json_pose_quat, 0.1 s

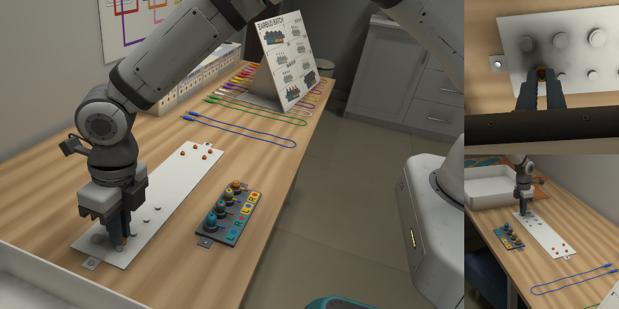R 641 235 28, 0 1 -100, -9 -100 -1, 10. Base. Camera 375 597 464, 20 -83 -52, -95 -29 10
{"arm": {"position": [0.641, 0.235, 0.028], "rotation": [0.003, -0.999, 0.043, 0.001], "gripper": 0.010}, "base": [0.000, 0.000, 0.000]}

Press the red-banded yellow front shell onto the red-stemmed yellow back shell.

{"arm": {"gripper": 0.000}}
